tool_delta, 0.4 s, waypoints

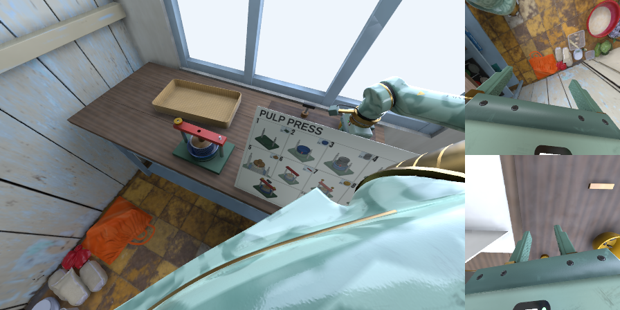R 391 467 339, 0 100 -1, 17 1 98, 45. L -599 227 -122, 0 100 0, -88 0 -47, 110. Base. Head -28 58. Camera 557, 0 85 53, 100 0 0

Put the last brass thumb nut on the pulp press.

R392481521500500437500 L500501500500500500500 B500500500 E501500
